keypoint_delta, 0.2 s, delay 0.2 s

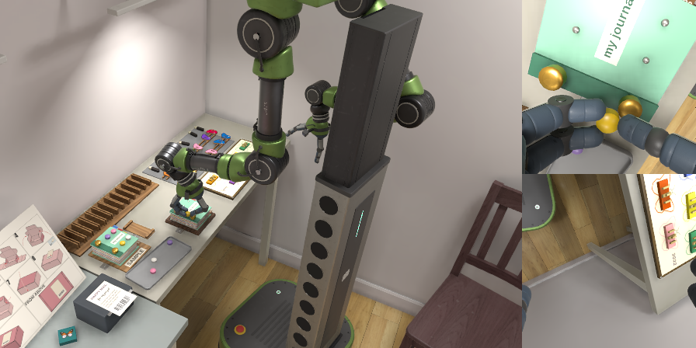R 241 990 1548, -32 91 26, -71 -41 57, 126, tips 0 -75 146, 12 74 147, -12 74 147. L -161 1112 1256, -7 100 2, 99 7 -15, 9, tips 0 15 130, 12 -11 131, -12 -11 131. Base. Camera 1179, 5 59 81, 100 -8 0

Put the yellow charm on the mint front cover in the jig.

R500500500i500500500m500500500 L522503534501499499511501503t500498499i500501499m500502499 B500500500
